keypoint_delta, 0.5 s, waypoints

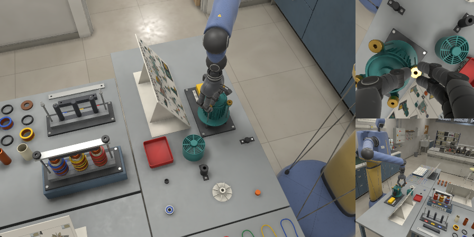R 138 1161 851, -1 100 -1, -69 -1 -73, 10, tips 0 -18 176, 15 14 177, -15 14 177. Base. Camera 1357, 0 83 56, 100 0 0

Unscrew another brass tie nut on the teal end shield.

R496500501479500496529500500t500506498i500496499m500498500 B501500500
